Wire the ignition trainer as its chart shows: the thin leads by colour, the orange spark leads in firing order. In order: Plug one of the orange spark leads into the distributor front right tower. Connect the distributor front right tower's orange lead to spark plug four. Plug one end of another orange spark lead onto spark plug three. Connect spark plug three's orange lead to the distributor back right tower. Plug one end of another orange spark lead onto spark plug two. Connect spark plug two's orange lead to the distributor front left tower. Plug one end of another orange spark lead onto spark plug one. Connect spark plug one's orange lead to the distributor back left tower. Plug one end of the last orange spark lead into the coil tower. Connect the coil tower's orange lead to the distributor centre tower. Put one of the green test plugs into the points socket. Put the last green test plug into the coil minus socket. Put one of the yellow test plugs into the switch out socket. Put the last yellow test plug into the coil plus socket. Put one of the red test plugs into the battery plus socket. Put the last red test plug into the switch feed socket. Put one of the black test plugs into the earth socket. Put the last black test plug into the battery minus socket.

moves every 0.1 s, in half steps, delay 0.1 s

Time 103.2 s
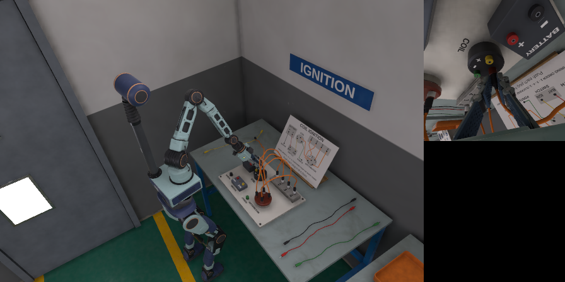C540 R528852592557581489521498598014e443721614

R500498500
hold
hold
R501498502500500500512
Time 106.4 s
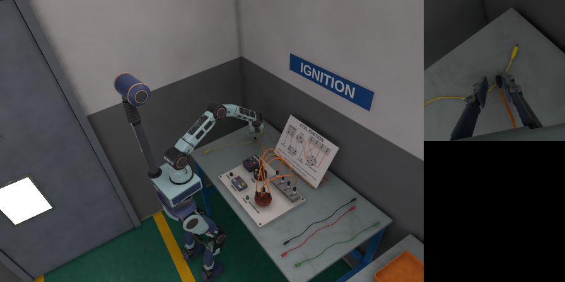C540 R530861687495585552600501508032e471749613

hold
hold
hold
R501510496504500499500
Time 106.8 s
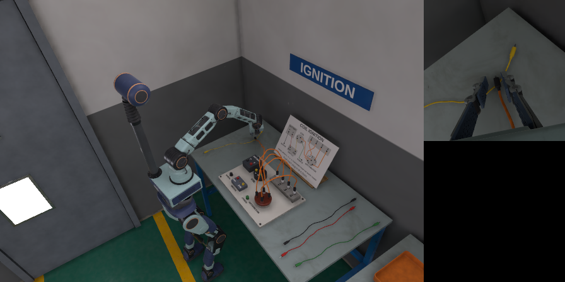C540 R531863688497585553600500506032e473751613

R502518493506498500500
R504530493506496500500
R503534497504496501500
R500534500
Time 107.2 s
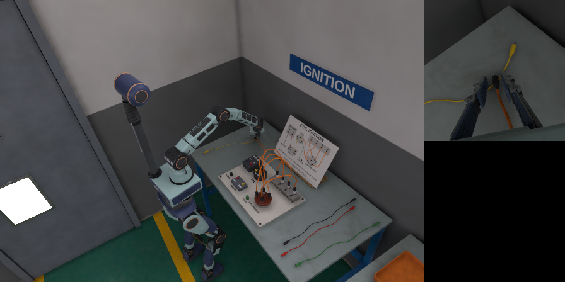C540 R531868687496582556600500508032e475753611

R500526500502500499467
R500514500
hold
hold
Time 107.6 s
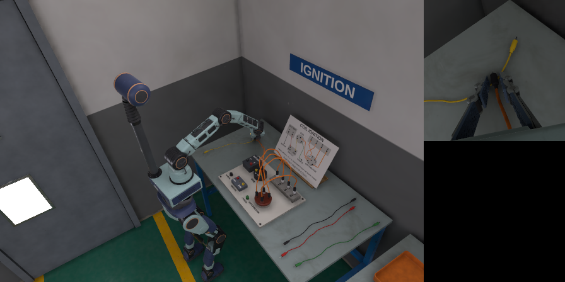C540 R531872687495582557600500508020e477757611

hold
hold
hold
hold
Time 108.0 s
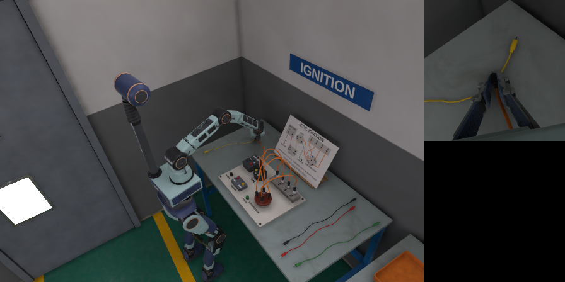C540 R531872687495582557600500508014e477757611

R497476490500496500500
R494452477500490500500
R489440451498478501500
R485444425498466501500
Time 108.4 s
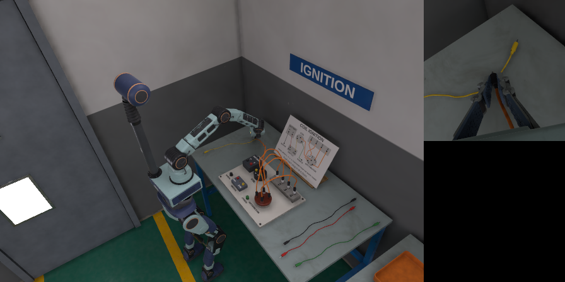C540 R530865683493582557599500513014e477753609

R483452401496456501500
R478458386494448500500
R479466379493444498500
R481470381491442498500
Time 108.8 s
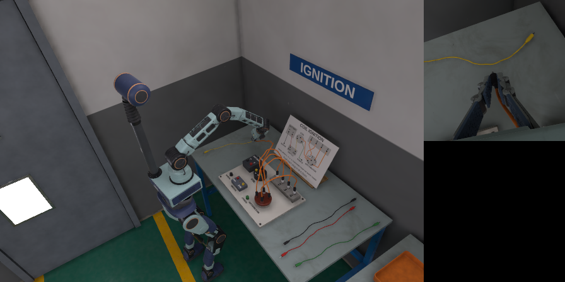C540 R526855662476584550589499545014e478744600

R486474384489440497500
R489476387488440493500
R492476390489440488500
R492474389488440487500
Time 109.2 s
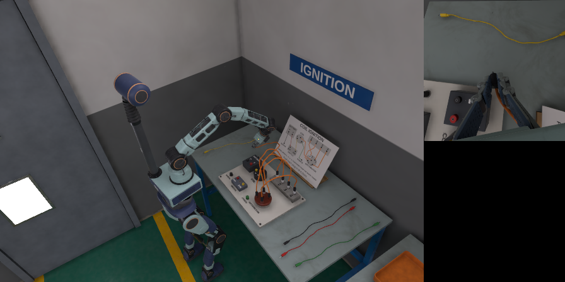C540 R524849637463588531562499579014e479740593

R487474388488442485500
R479472390489444482500
R469470388493446481500
R459468383495448483500
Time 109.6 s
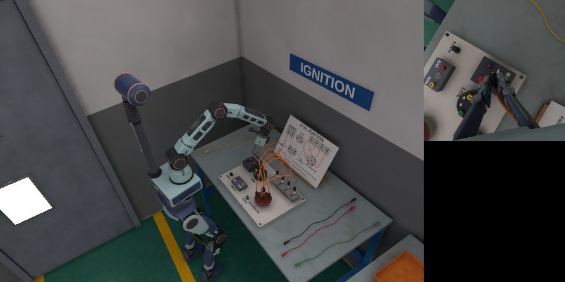C540 R520843614467594510524499597014e474730589

R451466383496452486500
R443466385497456488500
R438468388497460490500
R436468389500460492500
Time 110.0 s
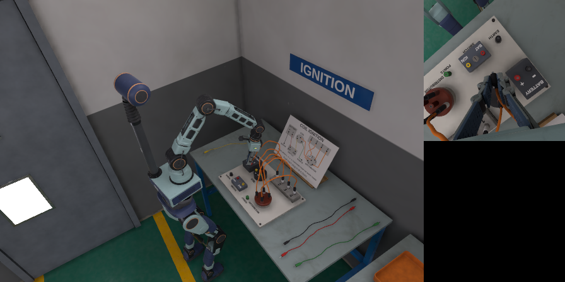C540 R509836589476597499490498599014e460713580

R436468389500462492500
R434466389500462492500
R436466389502462491500
R440468390503462489500
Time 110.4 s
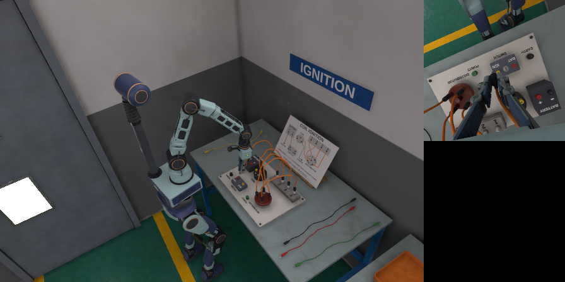C540 R495829565485599495462498592014e443701568

R449472398505462488500
R457474408507464488500
R471476419509466487500
R482480430510468489500
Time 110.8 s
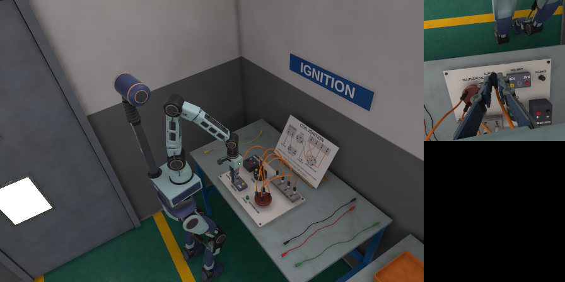C540 R486823546494600498440498580014e424695559

R496486445512470489500
R509490456513472488500
R522494465515474488500
R534498472519474485500
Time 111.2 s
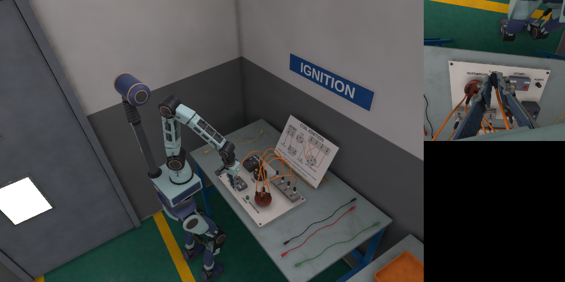C540 R485820532504599509422497563014e420694556

R549502481523472484500
R561508488527472483500
R582520497533470483500
R599532507537470482500
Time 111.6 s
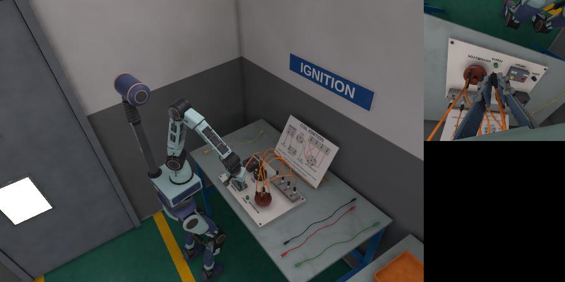C540 R494820529511596526412497547014e432697552

R605550516537472484500
R601564521536476487500
R579574519528484489500
R555576514518490491500
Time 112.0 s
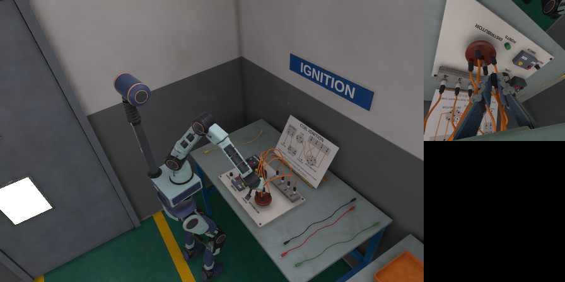C540 R518832532511582556403496525014e458712537

R530564511509496496500
R512548507504498499500
R503528505
hold
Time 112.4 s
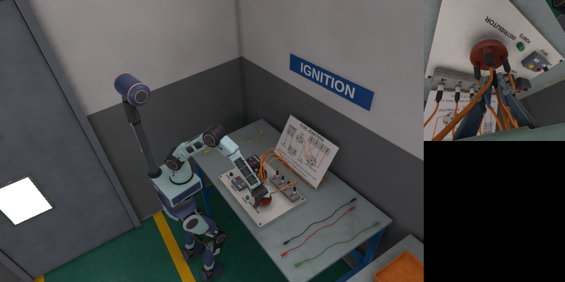C540 R524845534511578562402497521014e470725529

hold
hold
hold
hold
R499502498504500499500
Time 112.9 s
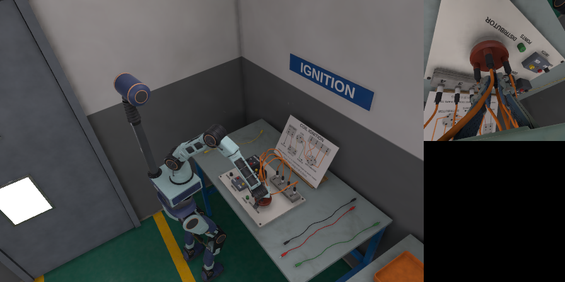C540 R524845534511578562402497521014e470726529

R501508498508500498500
R501510498508500498500
R501510498506500498500
R500510500
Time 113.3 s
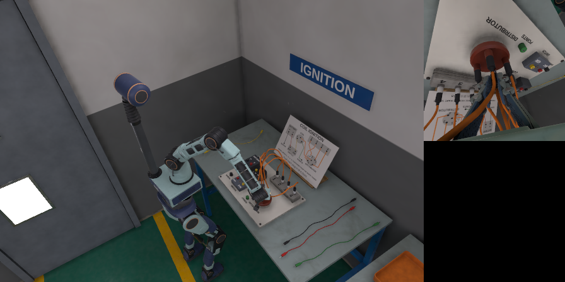C540 R524847534512575565402497521014e471728527

R500512500
R500512500
R500512500
R500514500
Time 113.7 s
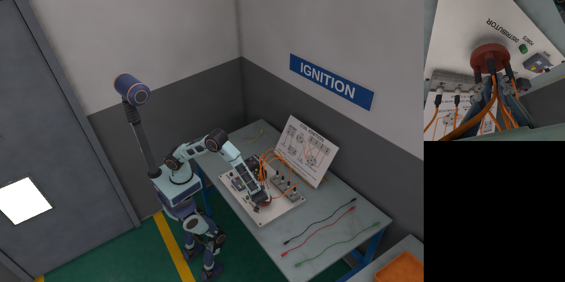C540 R524849534512574566402497521014e472730525

R500518500
R500520500
R502524501
R502526501
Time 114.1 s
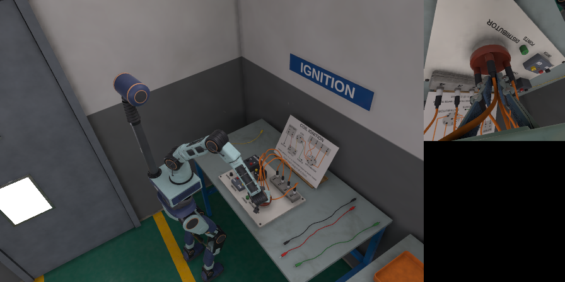C540 R524850534512573567402497521014e472731524

R502526499
R500530500e512510505
R502502499498500501500e499496504
hold
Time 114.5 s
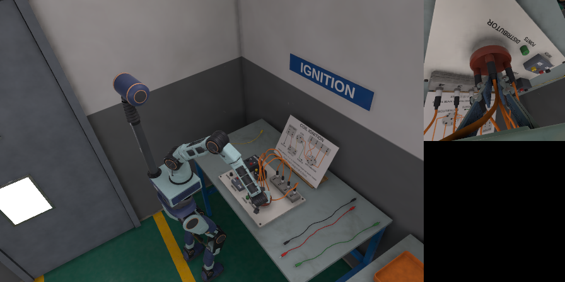C540 R524851534512573568402498521014e473732524

R501502498496502501500
R501502498
hold
hold
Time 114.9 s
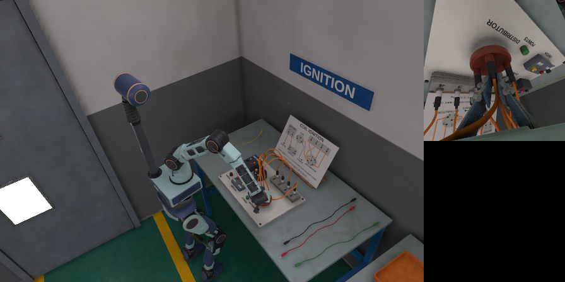C540 R524850534512574567402497521014e472731525

R501500498496500501500
hold
hold
R499498496
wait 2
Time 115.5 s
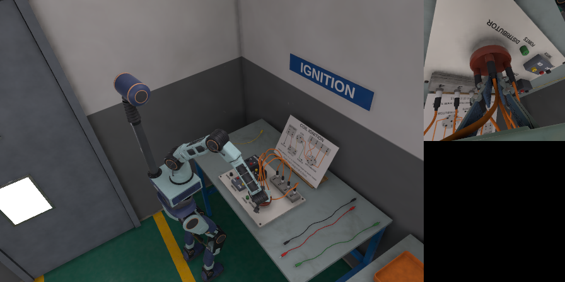C540 R524850534512575566402497521014e472731525

R500500500500500500500
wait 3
R500500500500500500513
hold
hold
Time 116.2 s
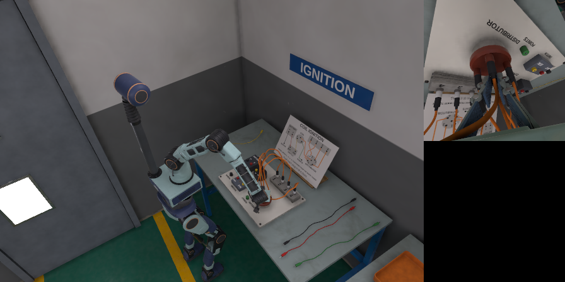C540 R524850534512575566402497521016e472731525

hold
hold
hold
R496482485
R493462467498502501500
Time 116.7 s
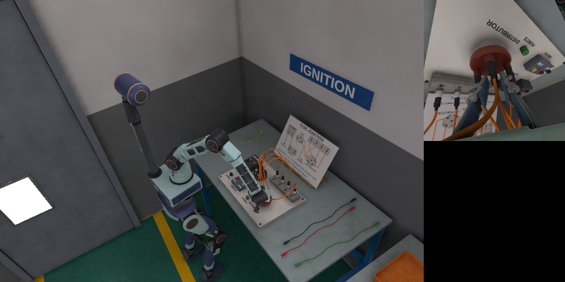C540 R524850534512575566402497521027e472731525

R489444451494506502500
R487434441491510504500
R482424430485514506500
R480422423480518509500
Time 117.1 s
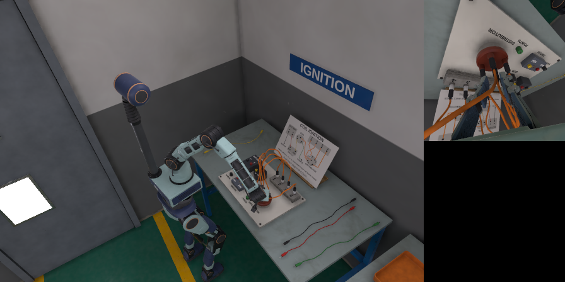C540 R522837523514578561404497527027e467724526

R476422417474522511500
R473428414472526511500
R468440409472526511500
R465452404472524511500
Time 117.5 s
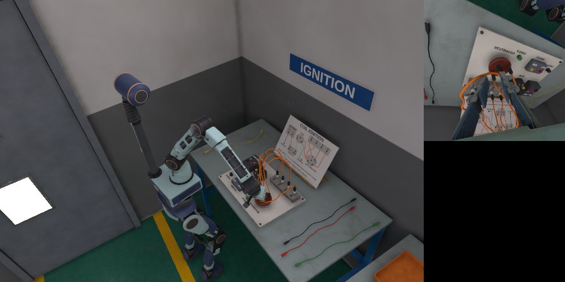C540 R516821504517590541410496544027e457713532

R463472415480518509500
R464488427487512507500
R470498442493506504500
R479502460496502501500
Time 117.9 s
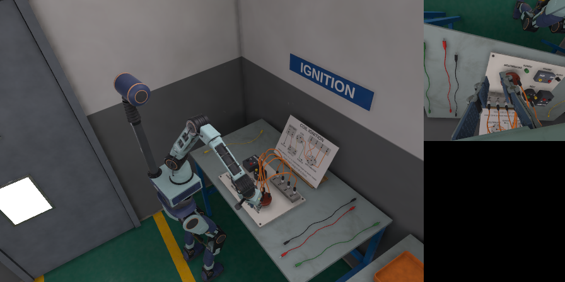C540 R509815486515595527417498555027e453710533

R487502481e505504497
hold
hold
hold
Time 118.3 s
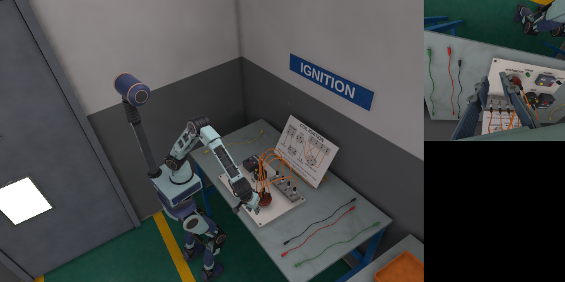C540 R507816483515595526417498555027e453711532

hold
hold
hold
hold
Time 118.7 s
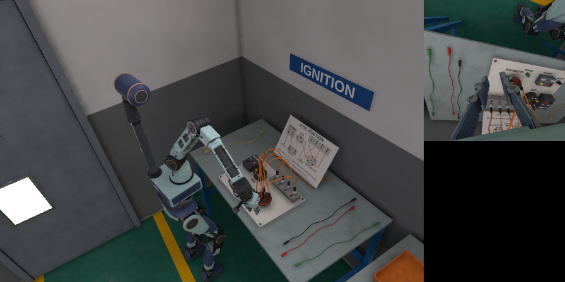C540 R507816483515595526417498555027e453711532

hold
B500498500
B499493500
B498488500
R501502498 B497483500
B497479500
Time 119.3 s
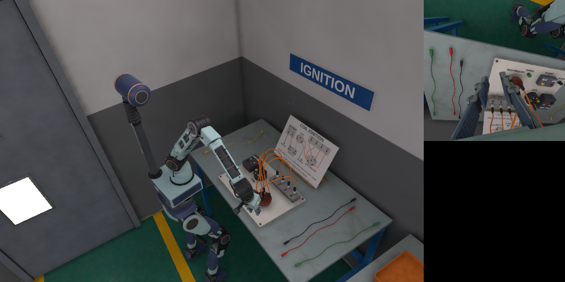C540 R508816481515595526417499555027e454711530

B496475501
B496472501
B495469500
B495467500
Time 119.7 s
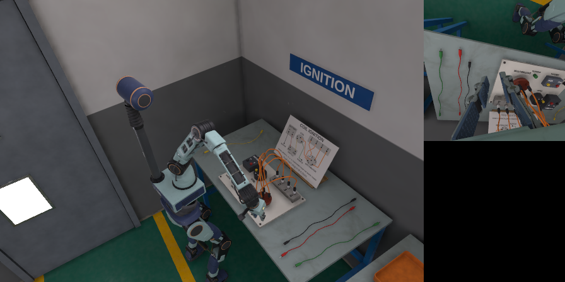C540 R513816471515595526417499555027e459711520

B495465500
B495463501
B494462501
B494463500
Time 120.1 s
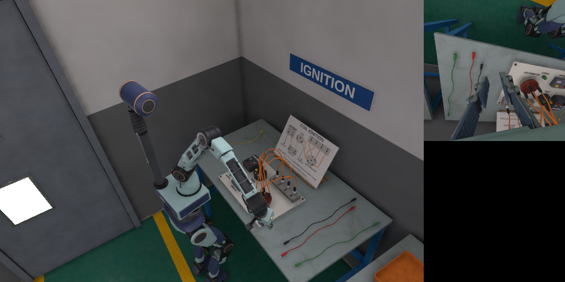C540 R520816458515595526417498555027e467711507

B494464500
B495466500
B495467501
B495469501
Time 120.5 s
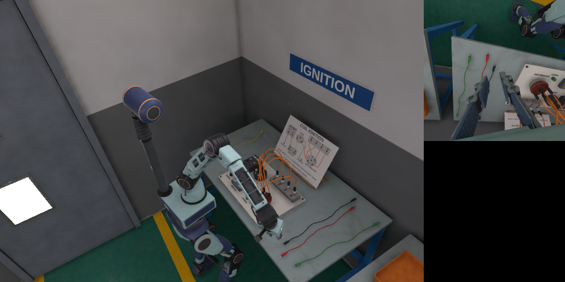C540 R527816445515595526416498555027e474711493

B496473500
B497476500
B497480500
B497484500
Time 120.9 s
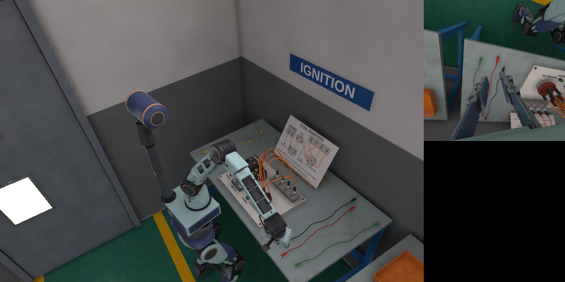C540 R533816434515595526416498555027e480711482

B498489500
B499493500
hold
hold
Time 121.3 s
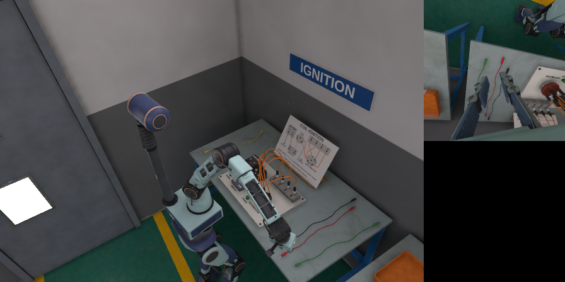C540 R536816428515595526416498555027e483711477

hold
hold
hold
R511508501493504504500
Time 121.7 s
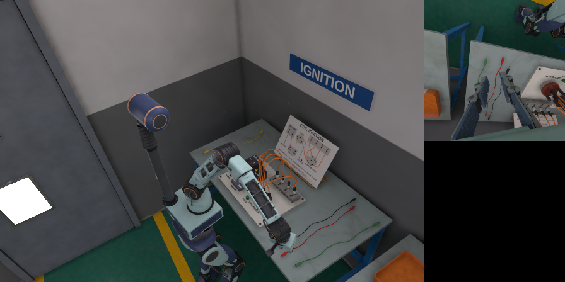C540 R536816428515595526416498555027e483711477

R521518503486510510500
R531532506479514516500
R537544507475518521500
R541554506471522524500
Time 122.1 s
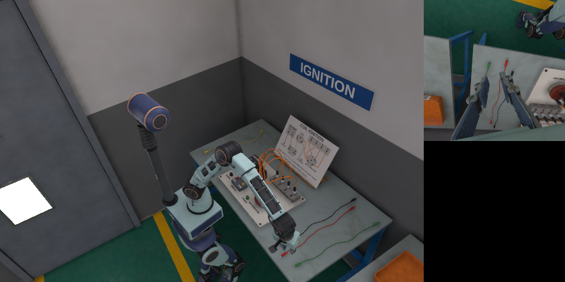C540 R540820429510598516420498560027e487712481

R543562507470522527503
R545570505470524528500
R547574504471524530500
R543576505471524532500
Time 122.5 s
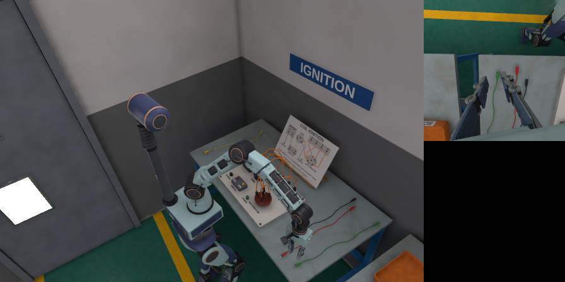C540 R548831430494600497430498571030e502723491

R536576511473526532500
R526572522476530533500
R518568528478530533500
R508564529483526529500
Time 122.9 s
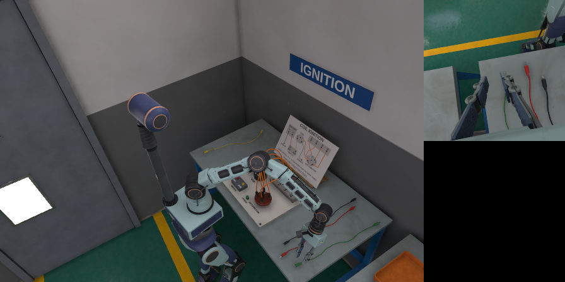C540 R557849433464591480448498586030e520748498

R501560527489520521500
R498550515495512512500
R498540509497506505500
R499524502501504502500
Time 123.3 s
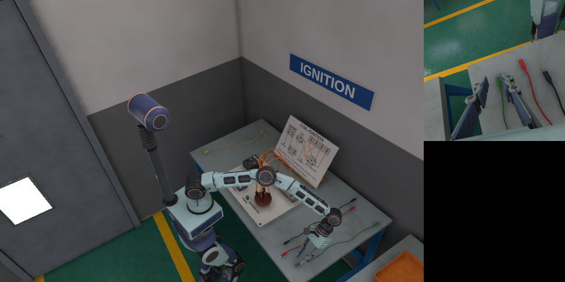C540 R558861438446581478462499592030e526771496

hold
hold
hold
hold
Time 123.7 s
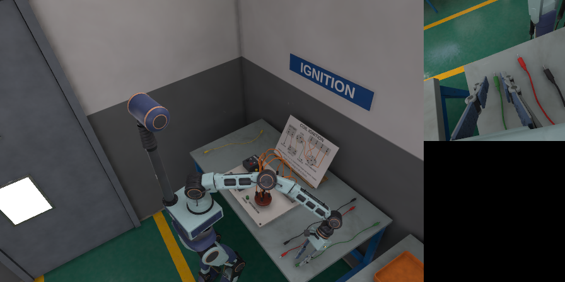C540 R557864438444581479464499593030e527774494

R500508500e501508510
R498518501499500498500e504512507
R499530502
R498534501
